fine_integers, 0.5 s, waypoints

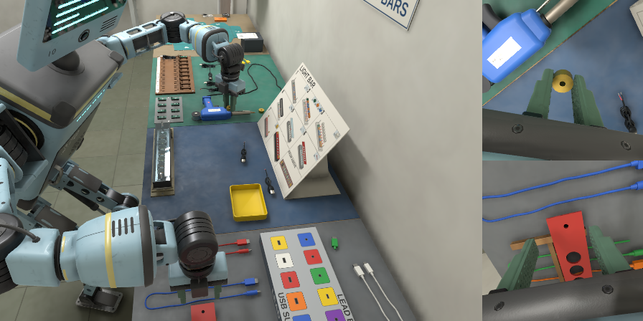R 577 -419 83, 0 0 -100, 96 28 0, 61. L 533 332 91, 0 0 -100, 82 -57 0, 23. Base. Camera 675 -747 770, -6 75 -66, 99 12 4
57685,-41874,8289,18870,25105,-63,6137,53308,33206,9095,-27840,-14527,10,2310,0,0,0

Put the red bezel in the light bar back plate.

60955,-52008,7566,18895,25092,-65,6137,53321,33227,9112,-27838,-14528,10,1679,-4,20,0
